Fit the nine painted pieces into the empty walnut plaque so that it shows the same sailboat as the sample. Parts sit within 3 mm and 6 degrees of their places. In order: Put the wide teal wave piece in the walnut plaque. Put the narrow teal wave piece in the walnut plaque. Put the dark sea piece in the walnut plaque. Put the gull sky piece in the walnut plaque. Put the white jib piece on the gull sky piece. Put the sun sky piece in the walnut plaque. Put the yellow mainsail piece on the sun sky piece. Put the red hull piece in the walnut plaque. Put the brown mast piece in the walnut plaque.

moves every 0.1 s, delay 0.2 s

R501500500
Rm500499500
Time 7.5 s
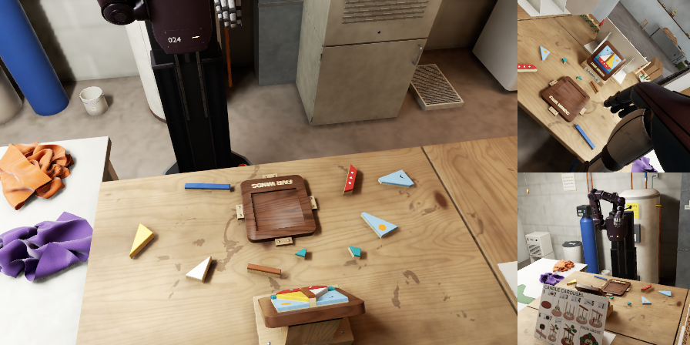C551 R485608468500600500523500403081t513490603i518589604m503590605r489590602l476588586e415548477

Ri498500500m500484499r500491501l500498501
Ri496500500m500463488r500464495l502480506
Ri496500500m501453468r502446473l505455497
Ri497500500m502464463r502456456l506448473
Rm501484473l503467461
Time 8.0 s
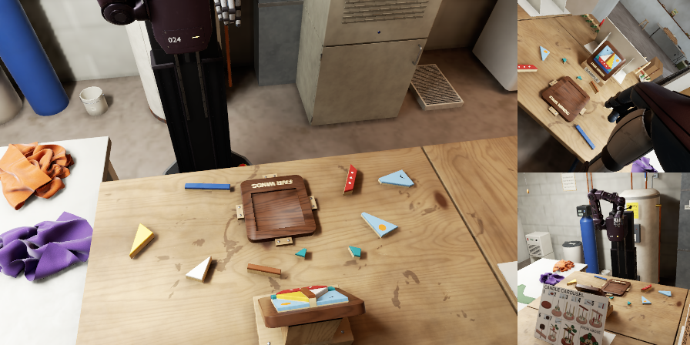C551 R485608468500600500522500403073t513490603i515589604m503562599r489566601l477576590e415548476

Rm501496488l502489470
Rm500499494l500500486
Rm500500496r500501496l501500495
Rm500500497l500501497 B503503502
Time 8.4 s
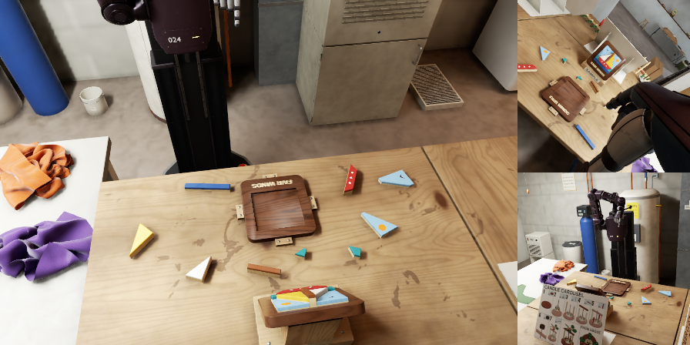C551 R485608468500600500522500403061t513489603i513589604m505537566r491533560l482532554e415548476

Rr500501497l500500499 B509510508
Rl500500499 B517519516
B526528523
B533537530
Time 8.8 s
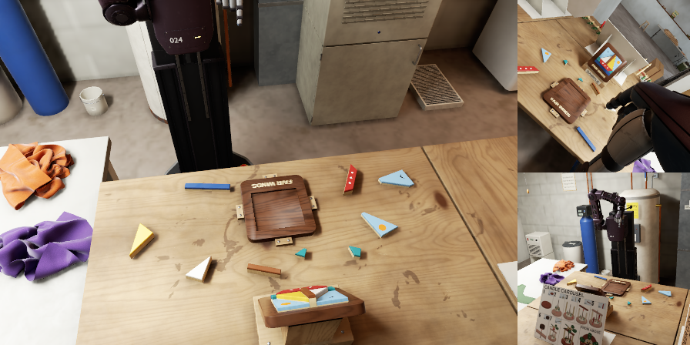C551 R488608467501600500524500403061t513489603i513589604m505537562r491534556l482533550e417548475

B538542534
B541546537
B542548538
B540546537
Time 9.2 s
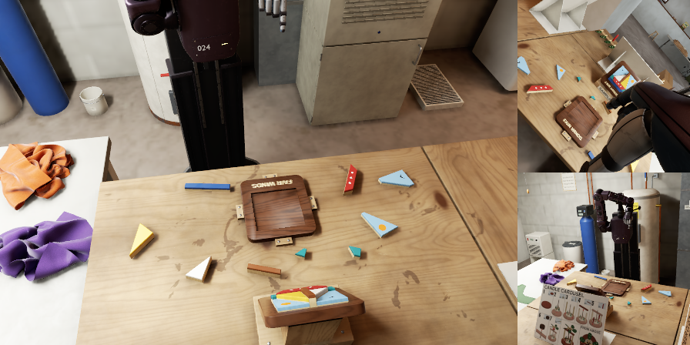C551 R514609461500600500533500406061t513489603i513589604m505537562r491534556l482532550e440548464

B538543535
B534538531
B528530525
B520522518
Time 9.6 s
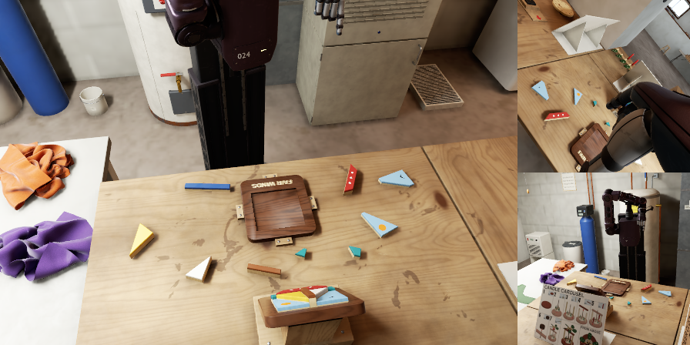C551 R548609457500600500544500410061t513489603i513589604m505537562r491534556l482532550e477548450

R495499502 B511512510
hold
hold
hold
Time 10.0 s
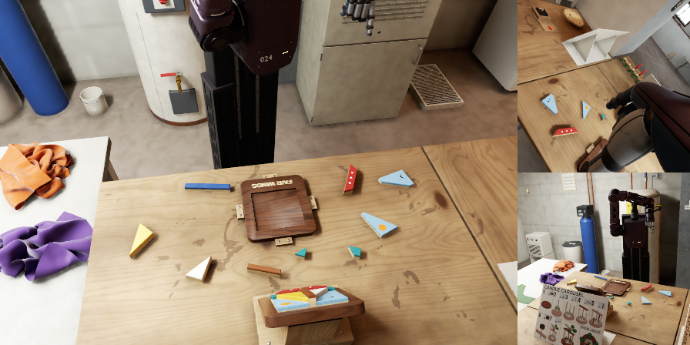C551 R558609457500600500547500412061t513489603i513589604m505537562r491534556l482532550e487548448

hold
hold
hold
hold
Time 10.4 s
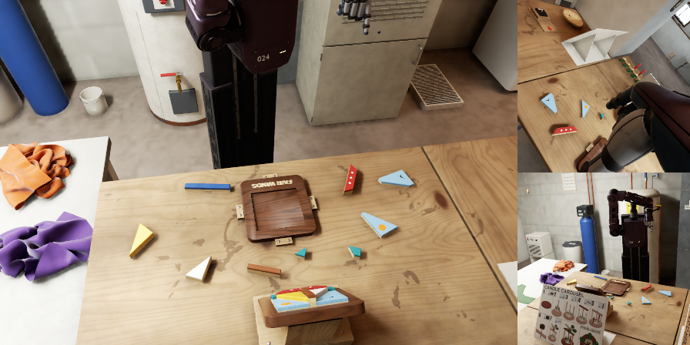C551 R557608457500600500547500412061t513489603i513589604m505537562r491534556l482532550e486548448

hold
hold
R502501501503502499500
R504503503508505497500
